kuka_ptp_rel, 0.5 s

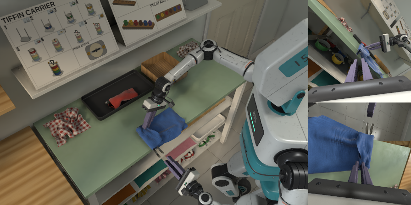R joints 93 43 -106 88 -88 51 -89, 591 -173 815, 31 29 -91, 65 63 42, 10. L joints 1 29 -37 102 118 -13 141, 469 2 773, 62 -78 -7, -39 -39 84, 16. Torso joints 290. Base. Camera 511 685 1942, 3 -67 -74, -100 -5 0

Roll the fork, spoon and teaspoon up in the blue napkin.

R: GRIP(5.9)
L: PTP_REL {A1 -0.04, A2 -0.52, A3 0.48, A4 -1.08, A5 15.36, A6 -0.80, A7 10.32}
